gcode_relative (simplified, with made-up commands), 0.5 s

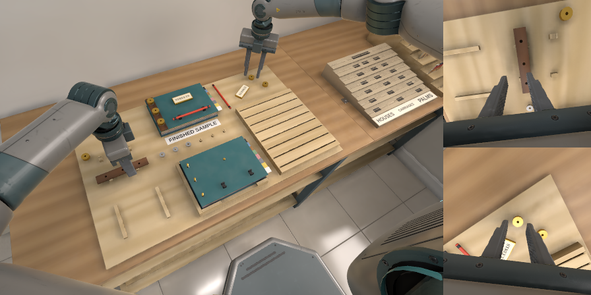R 788 -195 45, 0 1 -100, -67 -75 0, 38. L 588 355 63, -1 0 -100, 100 -1 -1, 40. Base. Camera 190 310 695, 45 -30 -84, -47 -88 6

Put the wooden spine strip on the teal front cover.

T1 G91 G1 X0.5 Y-0.5 Z-0.5
T2 G91 G1 X8.2 Y8.9 Z-7.5
